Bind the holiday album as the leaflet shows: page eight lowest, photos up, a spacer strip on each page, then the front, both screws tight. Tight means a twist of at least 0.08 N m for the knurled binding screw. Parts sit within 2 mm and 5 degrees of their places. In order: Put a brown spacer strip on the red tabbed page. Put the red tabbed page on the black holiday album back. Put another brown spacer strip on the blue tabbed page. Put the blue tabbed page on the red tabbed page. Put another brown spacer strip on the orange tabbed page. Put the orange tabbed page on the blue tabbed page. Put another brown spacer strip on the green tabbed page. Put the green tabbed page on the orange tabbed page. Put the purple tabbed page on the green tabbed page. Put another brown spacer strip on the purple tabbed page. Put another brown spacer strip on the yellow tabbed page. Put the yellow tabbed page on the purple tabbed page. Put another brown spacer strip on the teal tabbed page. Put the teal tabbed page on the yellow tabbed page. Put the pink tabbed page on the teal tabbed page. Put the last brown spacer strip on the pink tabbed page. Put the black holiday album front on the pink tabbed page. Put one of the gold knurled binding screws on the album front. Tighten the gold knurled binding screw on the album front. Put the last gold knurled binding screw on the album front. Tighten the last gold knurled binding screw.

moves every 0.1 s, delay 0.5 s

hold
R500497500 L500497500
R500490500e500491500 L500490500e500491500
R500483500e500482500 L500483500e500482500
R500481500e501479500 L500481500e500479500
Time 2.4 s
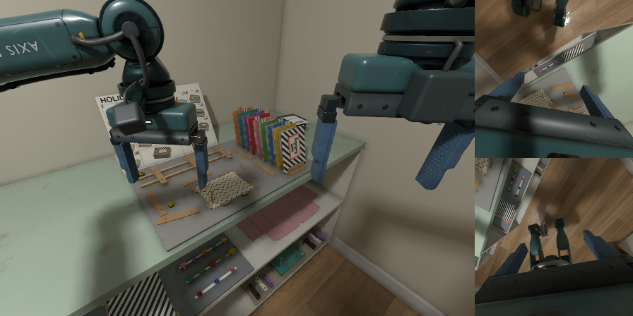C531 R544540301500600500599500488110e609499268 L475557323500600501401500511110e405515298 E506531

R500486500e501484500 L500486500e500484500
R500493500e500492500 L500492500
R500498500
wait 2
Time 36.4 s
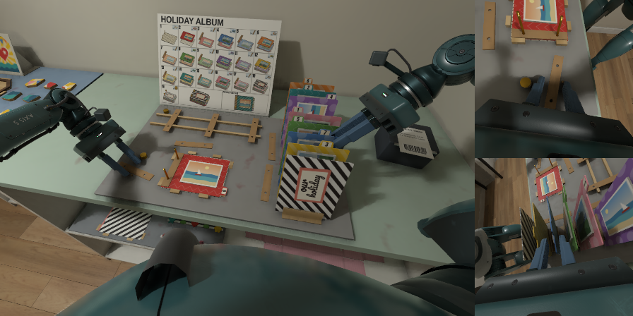C549 R556581332433574494518524595020e633539272 L432616342559576474459500409036e402557283 E486549

R500495502
R500490503
R500481505
R497475507 L500501499
R485476510499502502500 L500495499
R471482511499505504500 L500489500500499501500
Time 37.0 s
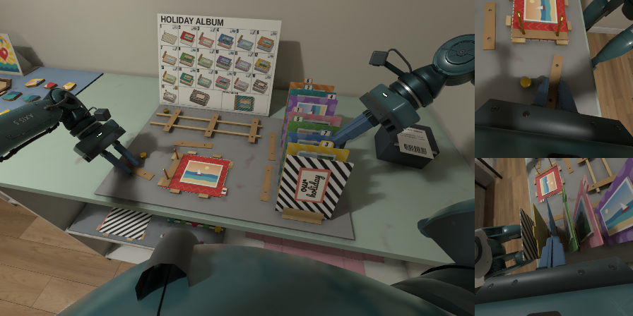C549 R557581332433574494518524595001e633539272 L432616342559576474459500409020e402557283 E486549

R460488511498507506500 L501485501500494500500
R454492510497508507500 L502486501500488500500e482490488
R451495508496510508500 L502489501500484500500e478490481
R452497505495511509500 L504491501500482500500e478492479
R457497501494512510500e491507514 L505491501500481499500
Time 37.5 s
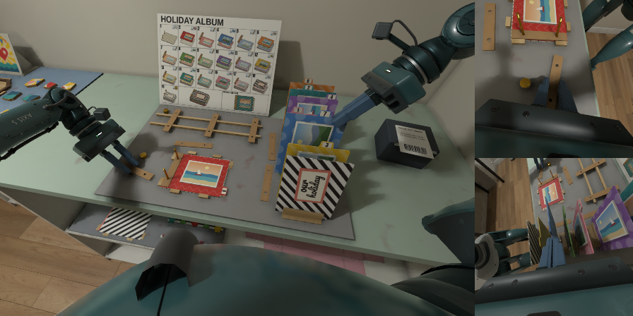C549 R552570336432573495520525595001e632542276 L432615342559577474459500409020e401557283 E486549

R461496496493513510500e492506510 L504492501500481499500
R466495493492513510500e495505506 L504493501500481500500
R471496491491513510500 L505494501500481500500
R475495490492514509500 L505495500500481500500
R477494491492515509500 L504495500500481500500
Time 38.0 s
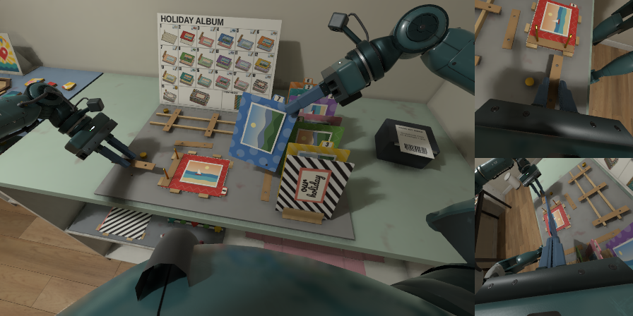C549 R528567340422563502532536588001e625551290 L434608342563577490484500401020e392552276 E486549

R479494492492515509500 L504495500501481500500
R480495494492515509500 L504496500501481500500
R480497495493516508500 L504496500500481500500
R478499495493516508500 L504496500500481499500
R477502498494516508500 L504497500500481499500
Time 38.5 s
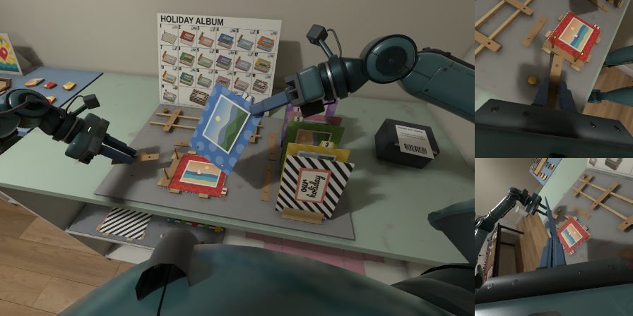C549 R511564336414550515544554571001e622554293 L436605343563577513520500402020e383549265 E486549

R475506500495517509500 L503497500500481500500
R474512501496517510500 L503497500499481500500
R473519501496517510500 L503497499499481500500
R477526498497517510500 L503498499500481500500
R483531494498517511500 L503498499500481500500e502488503
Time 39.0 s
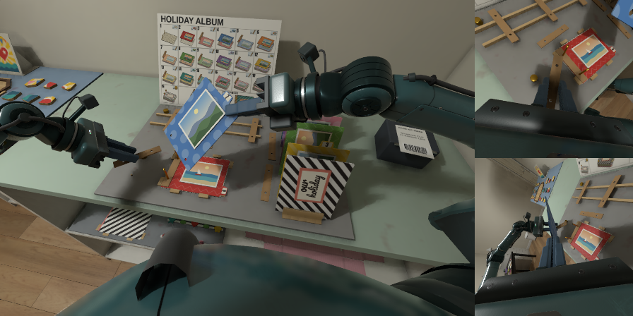C549 R499563332415539534552570549001e618557298 L438603343555576535553501415020e378545257 E486549

R494532491498516512500 L502498499499481500500
R504530490497515512500 L502498499499481500500
R511529490495513512500e501532453 L501499500500481500500
R515528492494511514500e509522452 L500499500501481500500
R519528495494510515500e514514450 L499499500500483500500
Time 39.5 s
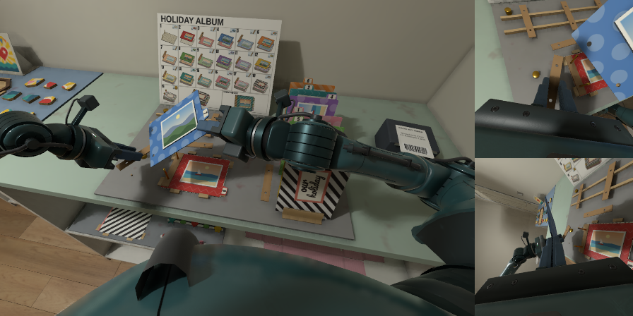C549 R486573332422528557550582528001e600582303 L440602342539576551579500439020e377539255 E486549

R520527496493508515500e514508452 L500498500500486500500
R518523496493506513500e512504458 L500499500500491500500
R515519497494504510500e509502467 L500501500500496500500
R509511498497503506500e505500480
R504506499e502500491
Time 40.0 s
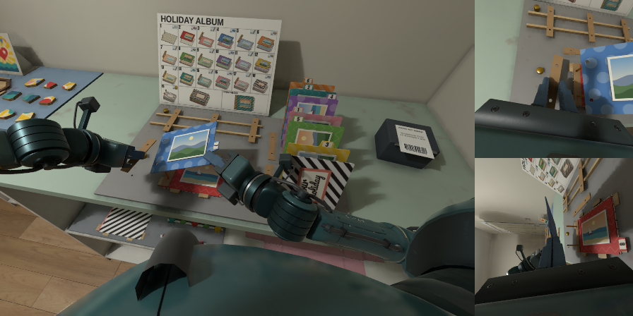C549 R489589327433516572533594509001e596603279 L441601342519576562595500470020e378538257 E486549

hold
hold
hold
hold
R500500500500500501500
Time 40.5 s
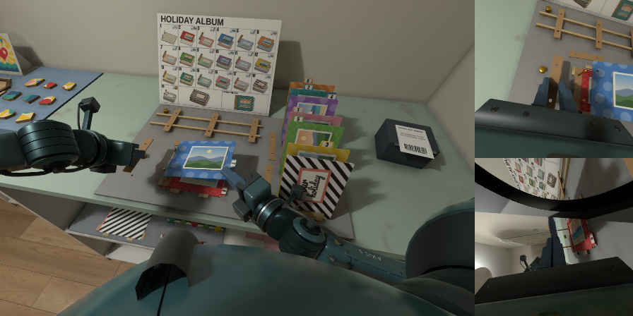C549 R497599325437512577515599497001e602605260 L441601342512576564598500481020e379540259 E486549

hold
hold
hold
R491500502
R484500504500499500500
R486501503
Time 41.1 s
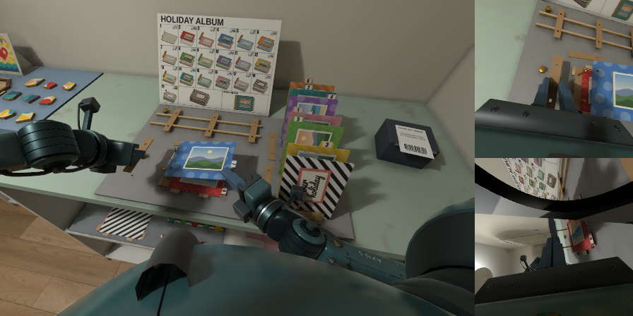C549 R497599325437511577515599497001e602605259 L441601342512576563598500481020e379540259 E486549

R493503501
R498503500
R500504500
R500507500
R500508500
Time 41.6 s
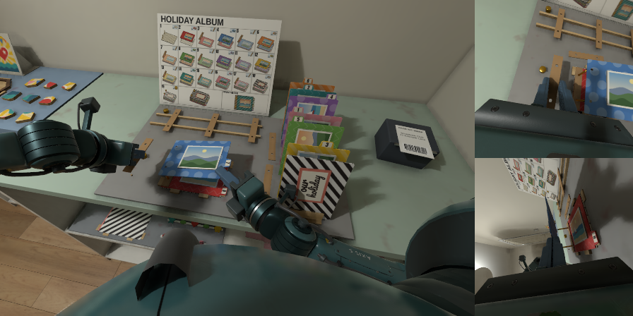C549 R493599326437511577515599498001e598607260 L441601342512576563598500481020e379539259 E486549

R500505500
R500502500
hold
hold
hold
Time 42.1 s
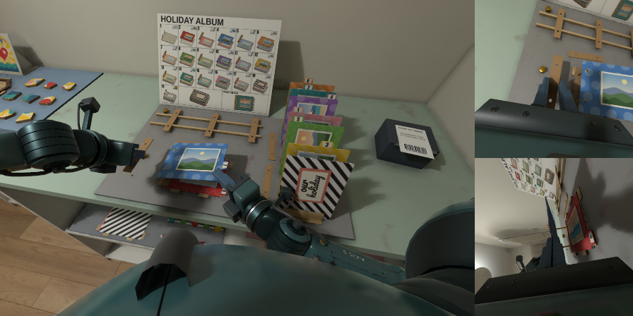C549 R492602326437511576515599497001e596608260 L441601342512576563598500481020e379539259 E486549

R499502500499500498500
R499503500499500495500 L502500500
R499504500499500494500 L511501499500499500500
R498505501499500494500 L522502499
R498505501499500494500e500498512 L531502499500499500500
R499504500499500495511e500498511 L534503499
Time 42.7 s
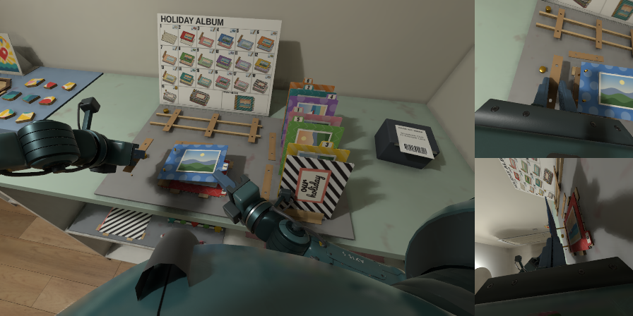C549 R492603326437512576515599497001e596609259 L441601342512576563598500481020e379540259 E486549

R499502500e500499506 L530503499
R500501500500499499523e500500502 L523502499
Re500500501 L514502499
R500500500500500500521 L506503499
L502503500
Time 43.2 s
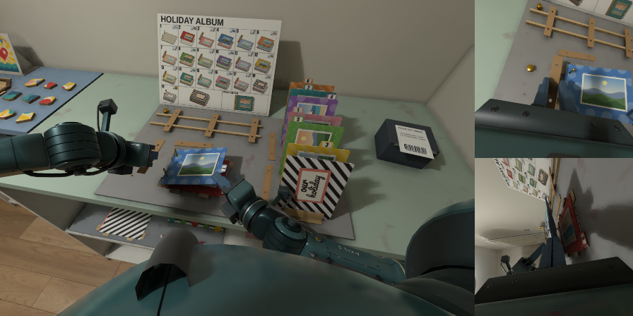C549 R491606326439520576526597495001e596608264 L451602342511576564598500482020e383541265 E486549

R500500500500500500521 L500505500
R500500500 L500507500e502499502
R501500499 L500507500500499500500e502502502
R506500495 L500505500e501503501
R512500490
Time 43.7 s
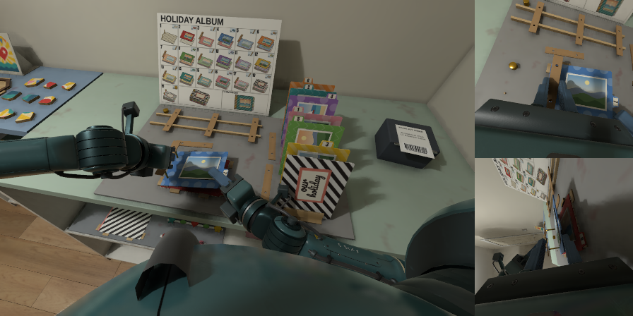C549 R491606326439521576527596495040e596608265 L460603341511576564598500482020e388543273 E486549

R516499485
R518500484
R512500490
hold
R500500500
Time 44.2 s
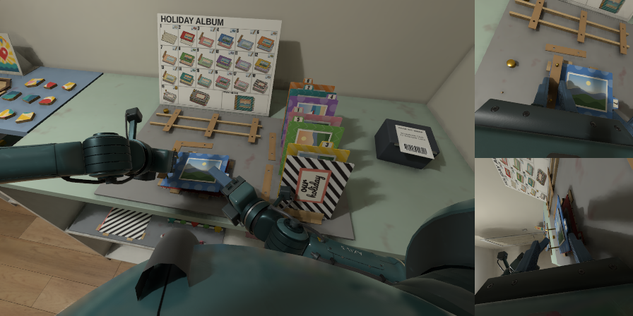C549 R493606325438521576527596495056e597608264 L460606341511576564599500483020e389544273 E486549

hold
R498498501500500499466 L500501500
R489486506502496495500e493501527 L500505500
R479473512504492490500e486500550 L500510500
R475463516505490487500e479495563 L500515500
R475458518506489486500e477486566 L500516500
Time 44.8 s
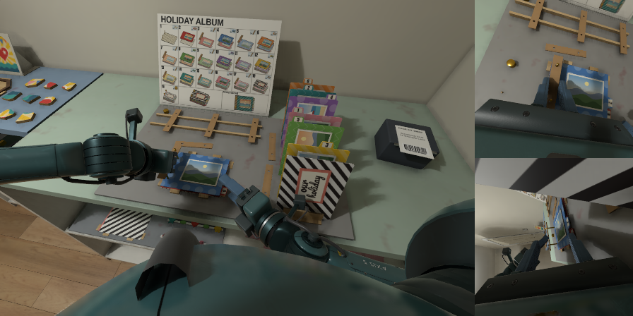C549 R498606320438521576527596495056e604604258 L460606341511576564599500483020e389544273 E486549

R482455519506487486500e483473566 L500512500
R492455521505486486500e495460560 L500507500500500500512
R508457521504486487500e516447546
R522460520503485488500e535438528 L500499499
R532469522503484489500 L500491499
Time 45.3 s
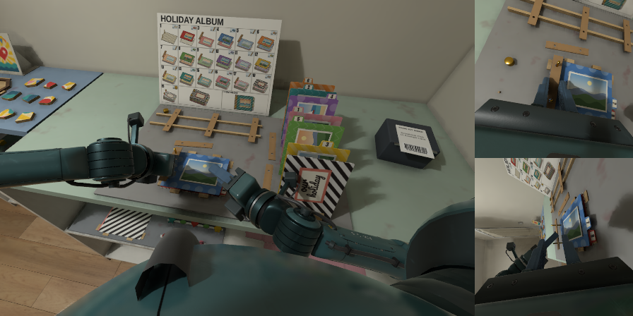C549 R491596324435525571539592503027e598603276 L460610341511576564599500483020e389546274 E486549

R537477525504484490500 L500482499
R539483527504484491500 L499473498
R540488527504484492500 L499468497500501500505e495479496
R540493527505484493500 L500471500499506501500
R541496528506484493500 L502477503498511502500
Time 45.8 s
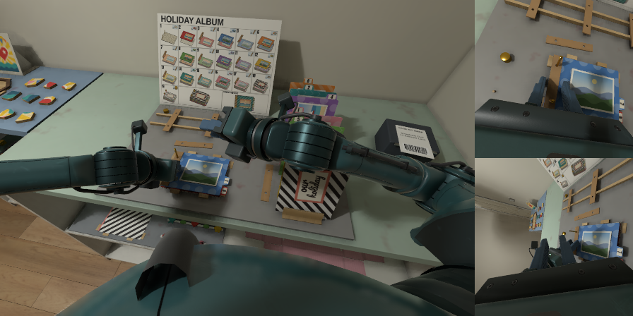C549 R491573335426537557558578524022e601580303 L460613341511576564599500483032e390549274 E486549

R542498528506484492500 L504483506498515502500
R542500527505483492500 L505487508498518502500
R544502527506483492500 L504492511498519503500
R544504527506483492500 L505496512498519503500
R545506526506483492500 L506499513498519503500
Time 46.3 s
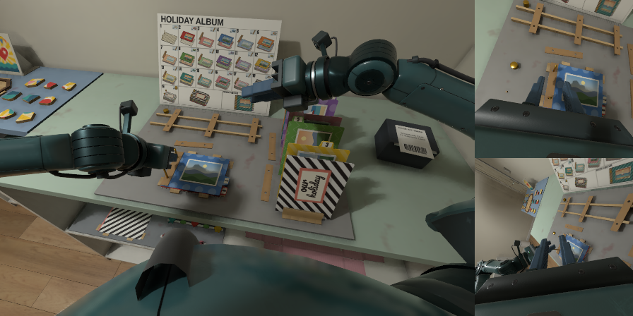C549 R512564350420546538559565547022e621556295 L459600340513577563598501479037e388540272 E486549

R545507526506483491500 L505501515498519503500
R545508526507484491500 L505503516498519502500
R546510526507484490500 L506505516498519502500
R545512524506484490500 L505508516499519503500
R542513522506485490500 L505509516499519503500
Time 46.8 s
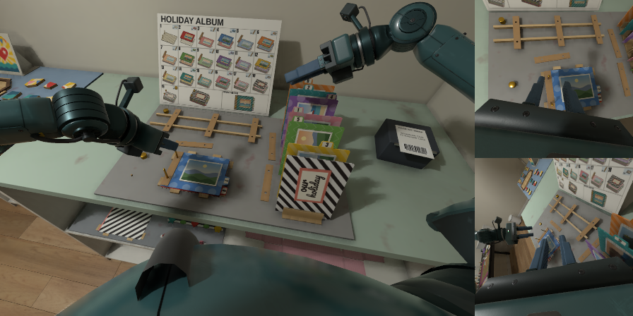C549 R536564366418554519550551570022e621555295 L462594345528580553586504449037e388534272 E486549

R535513518506486490500 L505510515498519503500
R527512513505488491500 L504509515498519503500
R517508508503492494500 L504510515498519503500
R508504504502496496500 L503511514498518503500
L503511513499518503500
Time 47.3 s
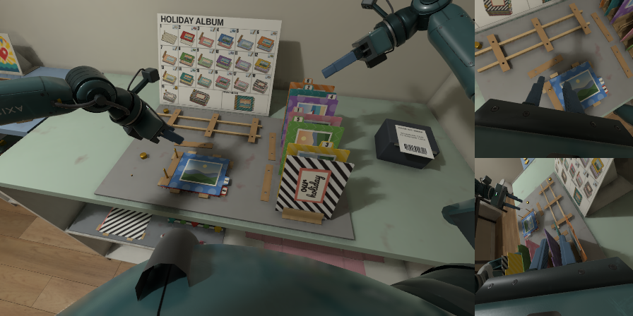C549 R562568379424565502532535588022e610554307 L465596354540584538563505422037e393536278 E486549

L502511512499519503500
L501510510498519504500
L500510509498519504500
L500507507499517503500
L500506505499514502500
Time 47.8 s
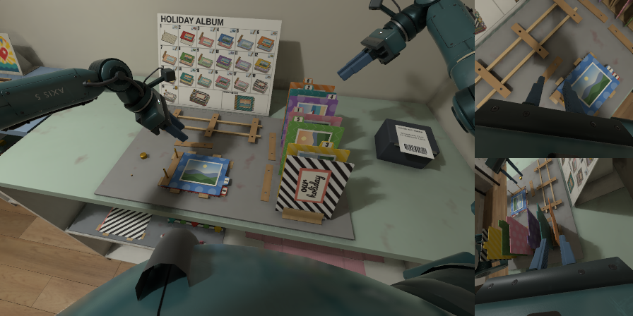C549 R575572385432573494519525595022e600547316 L467601362545587519532504405037e404544287 E486549

R500500500 L499504503499509502500
L499502501500505501500
hold
hold
hold
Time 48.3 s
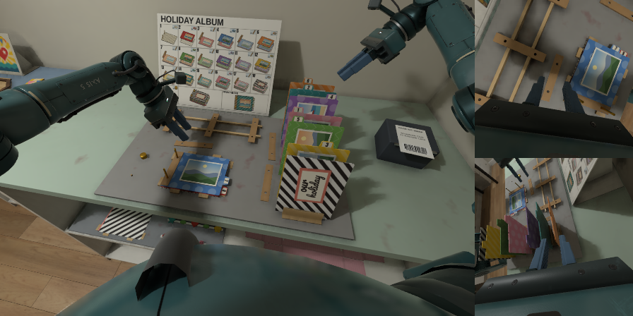C549 R575573385433574494519524595022e600547316 L468606367544590500498501400037e421549295 E486549

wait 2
R495506500 L505510499500499500500
R489512500500499500500 L510520498
R485517500 L509522499
R484517499 L504518500
R488513499 L502512500
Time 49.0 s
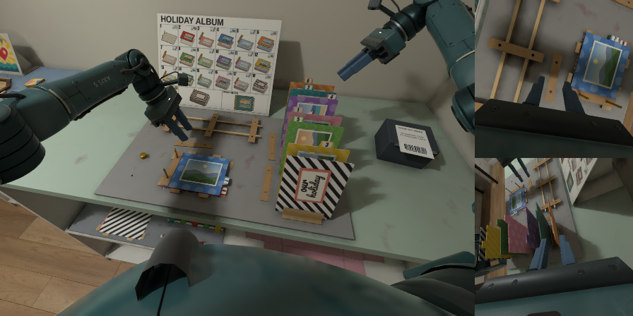C549 R575573386433574494519524595022e600547316 L468608367542591495488500401037e427549297 E486549

R494508499 L501506500
R497503500
L500502500
R500500500500500500478 L500502500500499500463
hold
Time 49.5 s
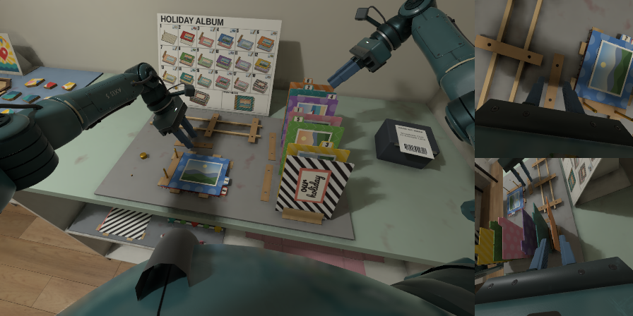C549 R569579385433574494518524595022e600552315 L471616367542591496489500401037e430554297 E486549

hold
hold
R500501501
hold
hold
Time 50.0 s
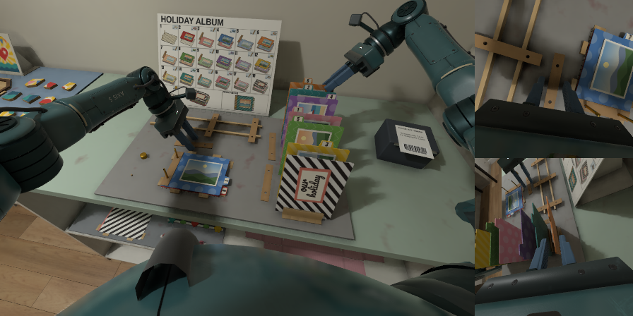C549 R567581385433574494518524595019e600554315 L471617367542590496490500401032e430554297 E486549

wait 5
R500497502 L500495501
R500491503 L499488500
R499480505 L497484499500495500500
R497471507 L495484498500489500500
R489476508500502502500e492484506 L492485497500485500500
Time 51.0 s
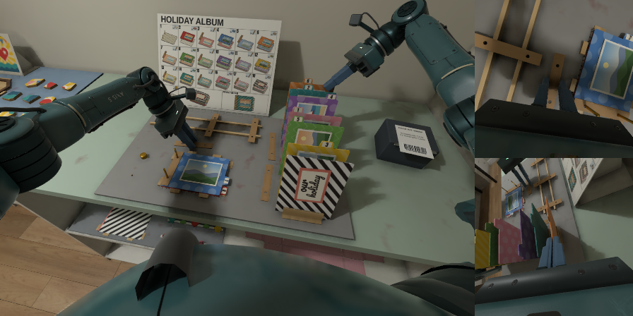C549 R567581385433574494518524595001e601554315 L471617367542591496490500401020e430554297 E486549

R480482509500504504500e494492504 L490486495500482500500
R473487509500506505500 L488487494500481500500
R466491508499507507500 L486488493499481499500e471485486
R463495507499508508500 L485489492499481499500
R461496505498509509500 L485490491500481500500
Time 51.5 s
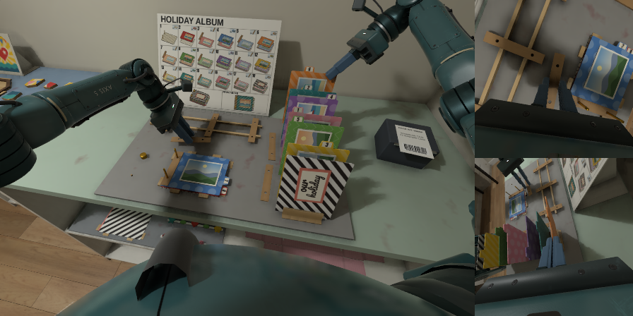C549 R566572388433574494518524595001e597549318 L469610366542591501501501400020e424551296 E486549

R460496502498510509500 L484491490500482500500
R461498498497510509500 L484492489500482500500
R465499492496510510500e510518491 L484495488499481500500
R467499486495510510500e515516487 L484496487499481500500
R471499482494511509500 L484497486500481500500
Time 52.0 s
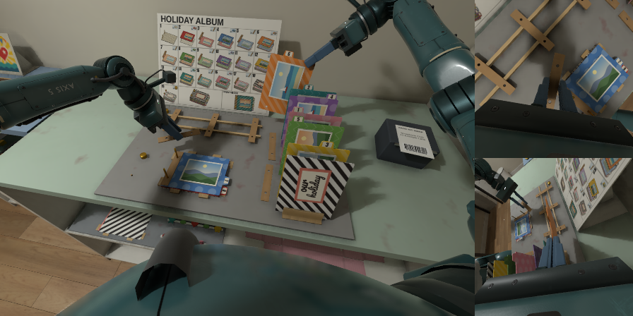C549 R549567392425566502527528592001e595550319 L462604363540591515536500407020e407543289 E486549

R474498479494511509500 L485499485500481500500
R477497475494511509500 L486500485500481500500
R479497473494511508500 L486500485500481500500
R480496471493512508500 L486501486499481500500
R481495468493512508500 L487502487499481500500
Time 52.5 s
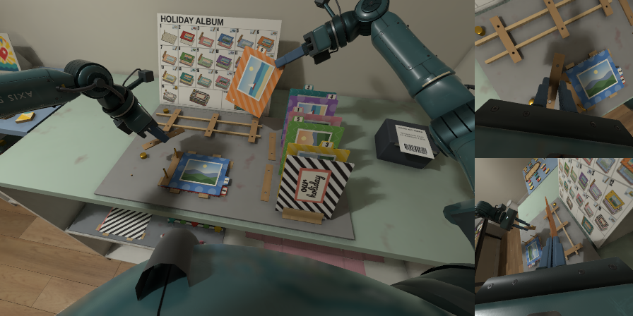C549 R529566388416552513538541583001e599559315 L453600356532591528566500425020e396537280 E486549

R483494466493512507500 L488502488499481500500e495491492
R483492465492513506500 L489501489500481500500
R482491465492513506500 L492501491500484501500
R481492464492514506500 L494502493500488501500
R481495465491514506500 L497501496500493500500
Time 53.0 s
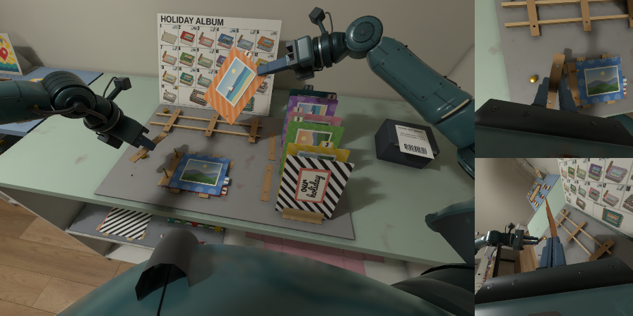C549 R517564374413542527548557567001e609565305 L446601349520590537588500453020e389532272 E486549

R480497467490515507500 L498500498
R477503470490515508500 L499500500499499500500
R475508473491515509500
R473518477492515510500 L501500500500500500500
R471527480494514511500
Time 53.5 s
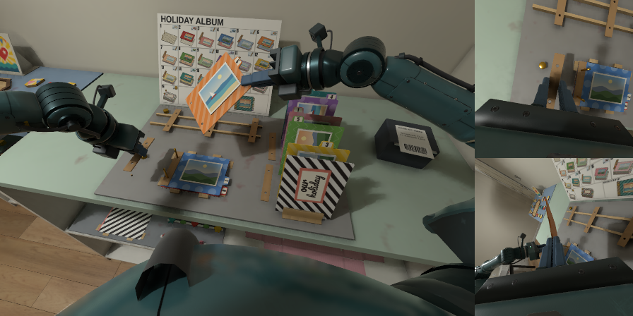C549 R507560354417537543555570546001e617561299 L441601344508590542598500479020e387529269 E486549

R474535481495514513500e461558485 L500500500
R481540481496514514500e469557468
R493541481497513514500e485549453
R505540482497511514500e501537443
R515538485497509514500e514523440
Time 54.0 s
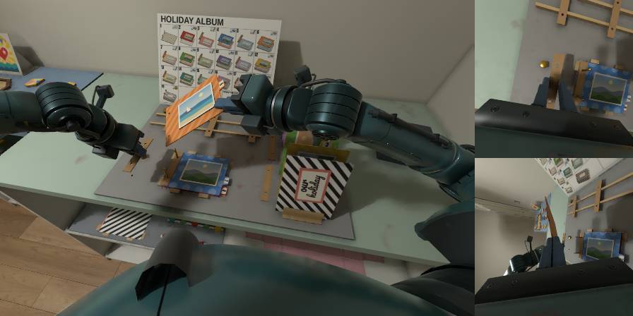C549 R494566339426533558551584518001e605575303 L441601343508591541598500481020e387529269 E486549

R520535488498507513500e520512442
R520529491499505510500e518504451
R517522493499504508500e514500462
R511512496499502505500e508499478
R505505499e503499490
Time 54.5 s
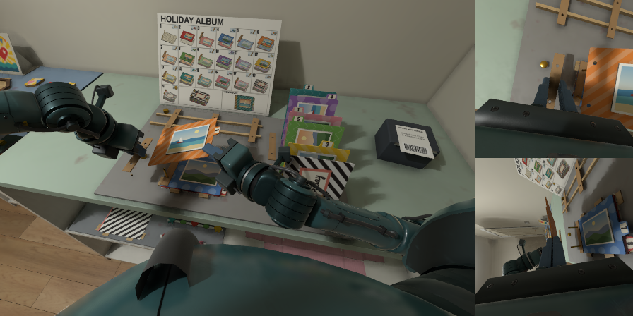C549 R489587329434520572530595501001e594602284 L441601343508591541598500481020e387529269 E486549

R501502500e500500497
Re499500499
R500500500500501500500
hold
hold
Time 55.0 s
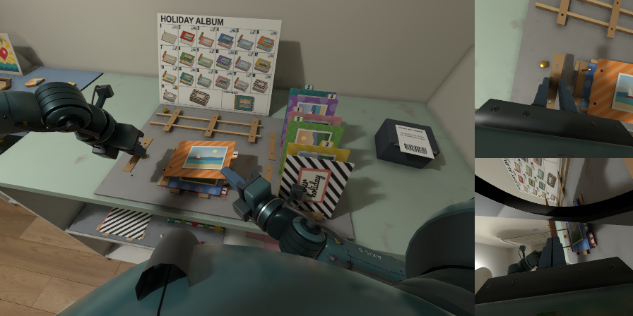C549 R497599325436512576515599497001e602605261 L441601343508591541598500481020e387529269 E486549

hold
hold
R501499500
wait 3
R491500501
R483500502
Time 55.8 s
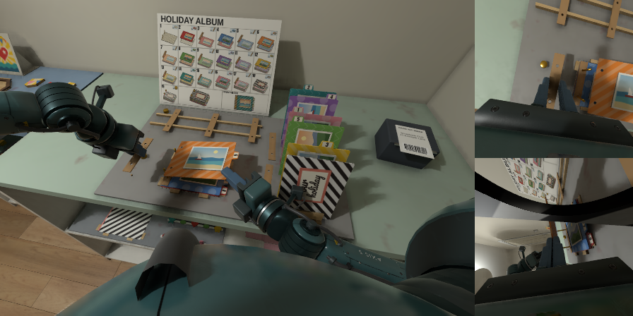C549 R497599325437512577515599497001e602605260 L441601343508591541598500481020e387529269 E486549

R485500502
R493502500
R498503500
R500504500e502499501
R500506500
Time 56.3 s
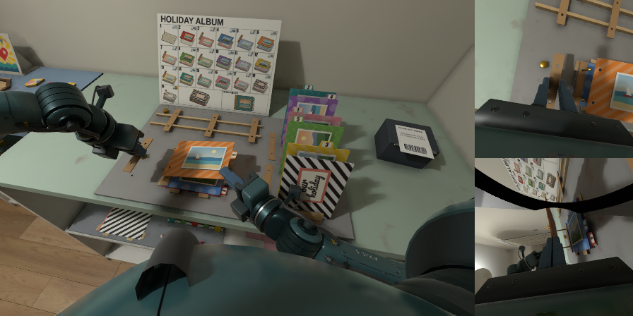C549 R495599326437512577515599497001e600606260 L441601343508591541598500481020e387529269 E486549

R500507500
R500506500
hold
hold
hold
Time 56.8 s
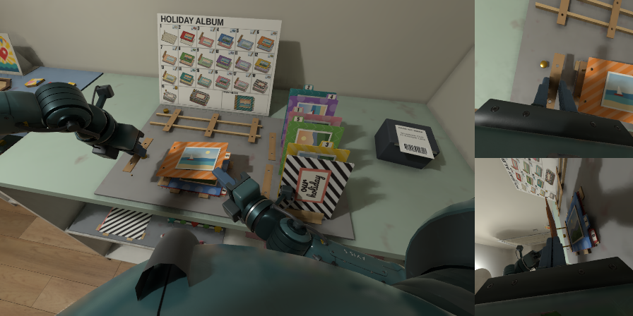C549 R492601326437512577515599497001e596608261 L441601343508591541598500481020e387529269 E486549

hold
R500498500
R500495500
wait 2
R499502500
R499504500
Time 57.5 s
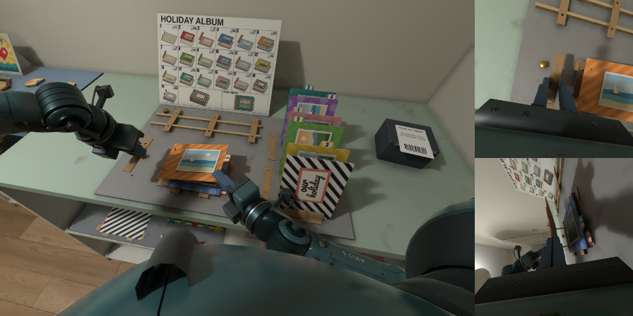C549 R492603326437512577515599497001e596608260 L441601343508591541598500481020e387529269 E486549

R500503500
R500502500
hold
hold
hold
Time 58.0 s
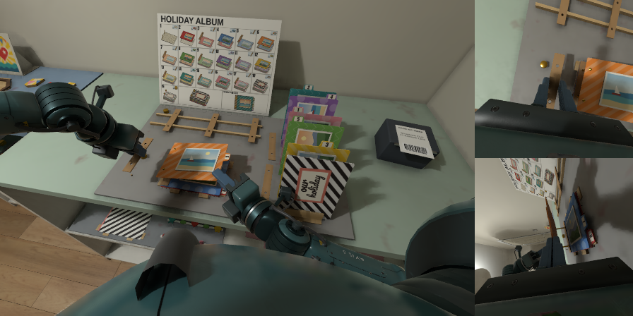C549 R492602326437512577515599497001e596608260 L441601343508591541598500481020e387529269 E486549

hold
R500502500500500498500 L511501500
R499505500499500495500 L523502499500499500500
R499506500499500493500 L532503499
R498505500499499494511 L534504499
R499504501499500496500 L529503499e517498517
R499502501499500498524 L523502499
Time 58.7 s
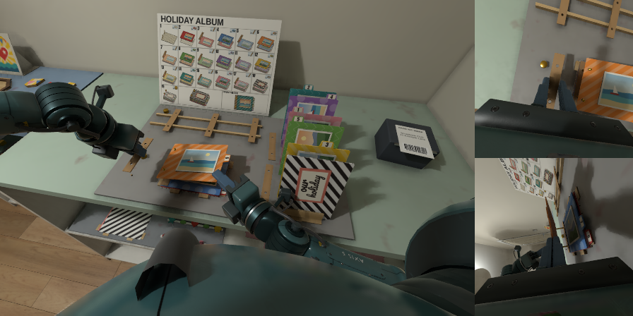C549 R492603326437512577515599497001e596609260 L441601343508591541598500481020e387529269 E486549

L514501499
R500500500500500500521 L506502499
L502503500
R500500499500500500513 L501505500
L500507500
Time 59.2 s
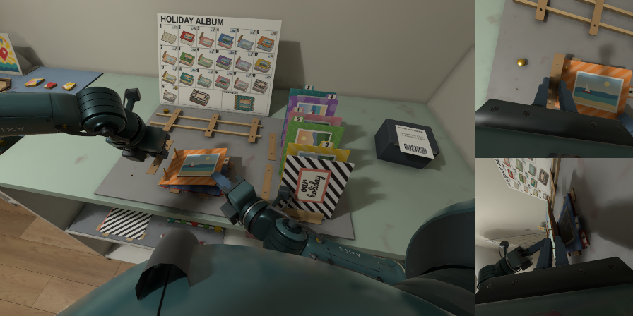C549 R491605326439519577524597495011e596608263 L456603343507591541598500482020e395529278 E486549

R501500500 L500507500
R504500498 L500505500
R508500496e509495499 L500503500
R511500495
R512500494
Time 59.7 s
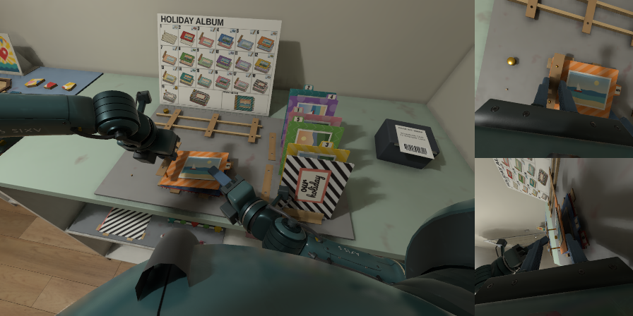C549 R491606326439520576525597495048e595608264 L460605343507591541598500482020e397529280 E486549

R508500496
hold
hold
hold
R492492501502497497474 L500504500
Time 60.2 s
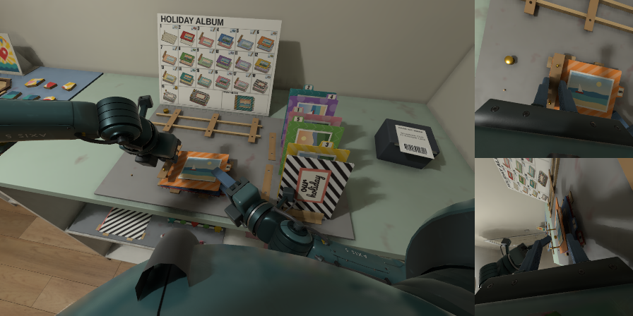C549 R494606325439520576525597495048e599606263 L460607343507591542598500482020e397531281 E486549

R484482502504493494500 L500508500
R479473504505490491500 L500512500
R478468505506489490500e489489550 L500513500
R480464506507487489500e490482555 L500511500
R484462507507486488500e493473555 L500506500500500500512
